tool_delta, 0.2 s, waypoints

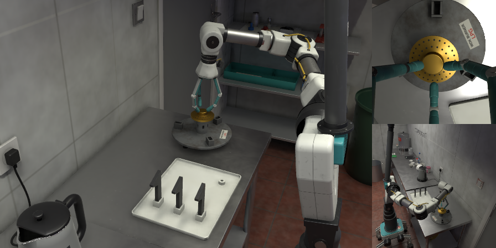R 79 749 1443, -7 100 5, 30 7 -95, 36, tips 0 -26 199, 20 12 199, -20 12 199. Base. Camera 897, 1 50 87, 100 -2 0

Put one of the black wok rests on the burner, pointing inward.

R440584467498501477506t500499501i504502501m497502501 B500500500
